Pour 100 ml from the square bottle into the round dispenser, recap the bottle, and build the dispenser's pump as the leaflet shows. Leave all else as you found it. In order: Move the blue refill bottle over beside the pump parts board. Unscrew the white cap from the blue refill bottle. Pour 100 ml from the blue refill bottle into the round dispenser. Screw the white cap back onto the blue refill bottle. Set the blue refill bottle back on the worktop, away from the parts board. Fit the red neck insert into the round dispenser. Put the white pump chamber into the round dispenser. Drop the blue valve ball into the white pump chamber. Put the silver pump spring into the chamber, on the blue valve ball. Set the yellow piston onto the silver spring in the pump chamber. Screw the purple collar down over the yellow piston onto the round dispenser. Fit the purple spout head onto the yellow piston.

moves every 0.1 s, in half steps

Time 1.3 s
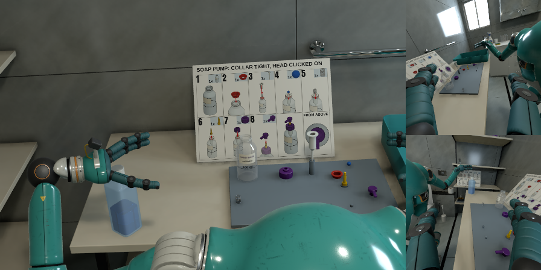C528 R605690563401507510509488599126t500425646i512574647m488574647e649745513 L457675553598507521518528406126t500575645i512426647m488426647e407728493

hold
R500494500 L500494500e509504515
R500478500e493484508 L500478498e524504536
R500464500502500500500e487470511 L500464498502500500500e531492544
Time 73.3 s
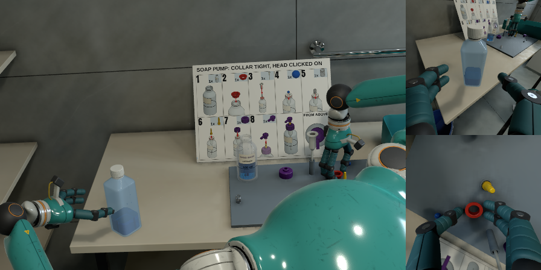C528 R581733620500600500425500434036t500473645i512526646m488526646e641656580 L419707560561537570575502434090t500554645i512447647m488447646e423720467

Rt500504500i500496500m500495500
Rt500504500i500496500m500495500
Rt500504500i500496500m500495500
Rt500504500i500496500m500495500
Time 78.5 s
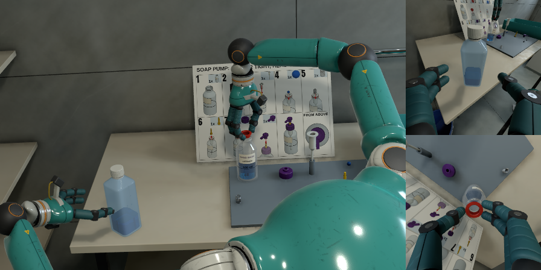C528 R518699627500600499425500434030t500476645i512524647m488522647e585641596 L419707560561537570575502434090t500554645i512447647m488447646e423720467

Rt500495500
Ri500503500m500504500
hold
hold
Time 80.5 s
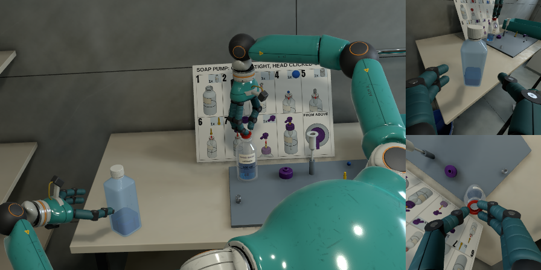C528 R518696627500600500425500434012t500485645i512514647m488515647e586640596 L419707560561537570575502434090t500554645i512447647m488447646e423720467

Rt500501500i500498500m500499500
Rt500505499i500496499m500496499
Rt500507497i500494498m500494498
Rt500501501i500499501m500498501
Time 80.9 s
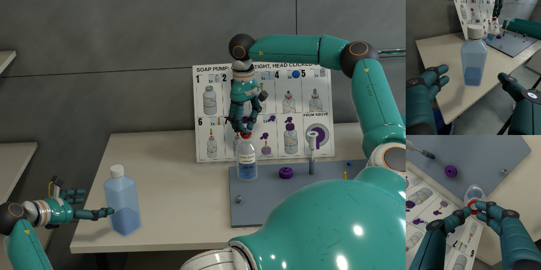C528 R518696627500600500425500434004t500490644i512510645m488511645e586640596 L419707560561537570575502434090t500554645i512447647m488447646e423720467

Rt500499501i500500501m500501501
Rt500502500i500498500m500499500
Rt500498501i500501500m500500501
Rt500498501
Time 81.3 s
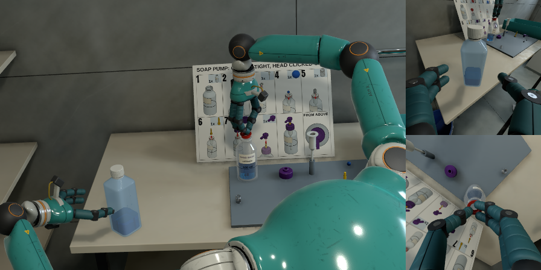C528 R518696627500600500425500434002t500491644i512509646m488510646e586640596 L419707560561537570575502434090t500554645i512447647m488447646e423720467

hold
hold
hold
hold
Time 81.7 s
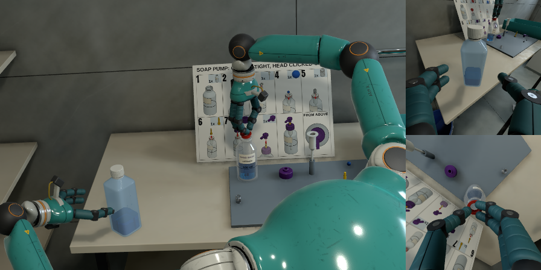C528 R518696627500600500425500434006t500488645i512511646m488511647e586640596 L419707560561537570575502434090t500554645i512447647m488447646e423720467

hold
hold
hold
R500504500
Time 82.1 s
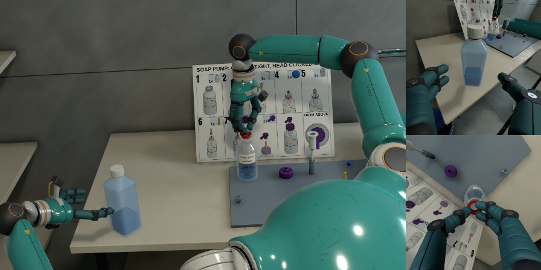C528 R518696627500600500425500434006t500488645i512511646m488511647e586640596 L419707560561537570575502434090t500554645i512447647m488447646e423720467

R500508500
R500510500
R500510500
R502510500
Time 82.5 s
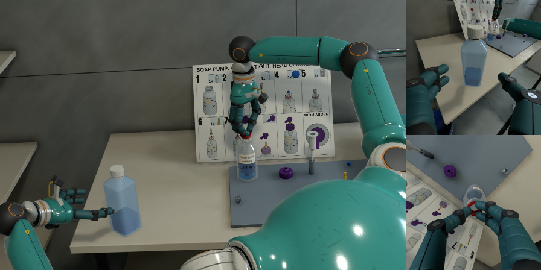C528 R518697627500600500425500434006t500488645i512511646m488511647e586641596 L419707560561537570575502434090t500554645i512447647m488447646e423720467

R502512500m500500499
R500512500
R500512500i500500501
R500506500
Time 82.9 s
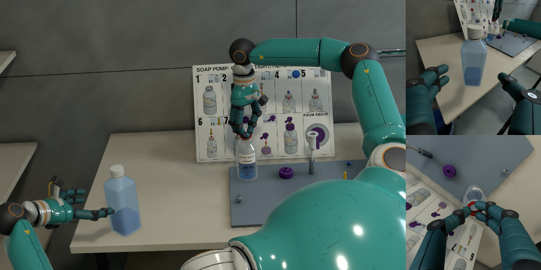C528 R518699627500600500425500434006t500487646i512510646m488510646e586641596 L419707560561537570575502434090t500554645i512447647m488447646e423720467

R502498502m500501501
R502494502t500501500
R500490500i500501501
R498488500i500500499
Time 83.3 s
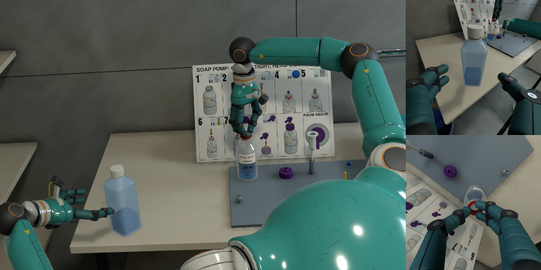C528 R519698627500600500425500434006t500488646i512511647m488511647e586641596 L419707561561537570575502434090t500554645i512447647m488447646e423720467

R498488500i500500499
R500488500
R500488500
R500488500
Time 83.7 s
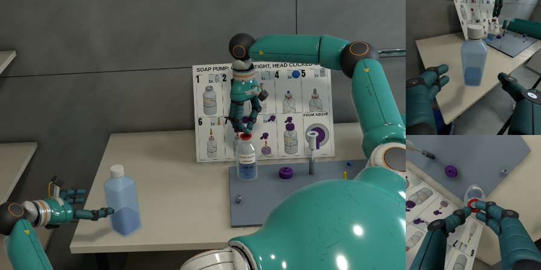C528 R518695627500600500425500434006t500488646i512511646m488511647e586640596 L419707560561537570575502434090t500554645i512447647m488447646e423720467

R500488500
R500490500
R500490500
R500490500
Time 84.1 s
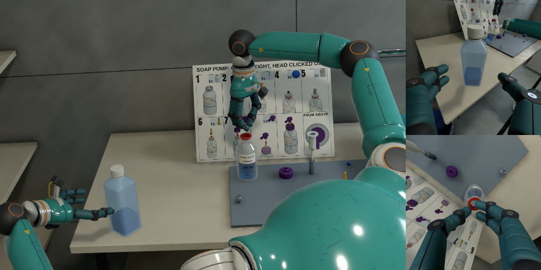C528 R518692627500600500425500434006t500488646i512511646m488511647e586639595 L419707560561537570575502434090t500554645i512447647m488447646e423720467

hold
hold
hold
Rt500495502i500505502m500505502
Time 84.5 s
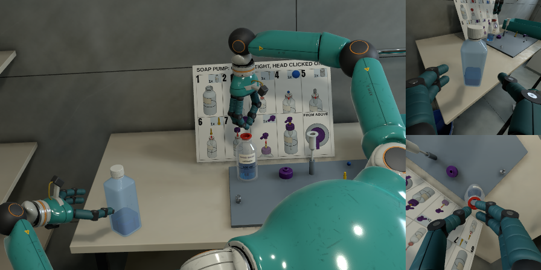C528 R518692627500600500425500434006t500488646i512511646m488511647e585639595 L419707560561537570575502434090t500554645i512447647m488447646e423720467

Rt500481505i500522506m500520505
Rt500457505i500536506m500540505
Rt500447499i500551499m500547500
Rt500458495i500535497m500536497
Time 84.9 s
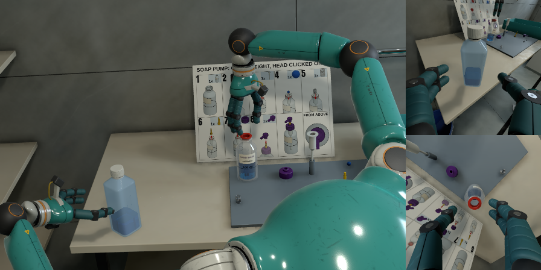C528 R518692627500600500425500434078t500450652i512545653m488546653e585639595 L419707560561537570575502434090t500554645i512447647m488447646e423720467

Rt500475494i500526495m500526495
Ri500515496m500516496
hold
Rt500498499
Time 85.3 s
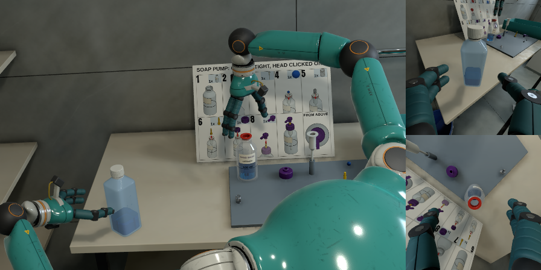C528 R518692627500600500425500434126t500426646i512572647m488572647e585639595 L419707560561537570575502434090t500554645i512447647m488447646e423720467

Rt500501499i500500499m500500499
R500484500t500510500i500491500m500491500
R502464500t500512500i500489500m500489500
R522458498510500503500t500512500i500489500m500489500
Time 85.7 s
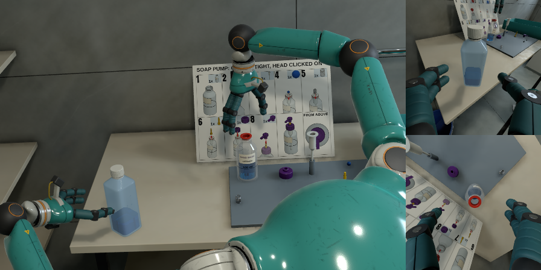C528 R519688627500600500425500434114t500434646i512565647m488565647e585638594 L419707561561537570575502434090t500554645i512447647m488447646e423720467

R553464492522500506500t500508499i500490499m500490499
R583482487527500508500t500506500i500490500m500490500
R602504485529500509500t500505500i500489500m500489500
R608520485528500506500t500505500i500488500m500489500
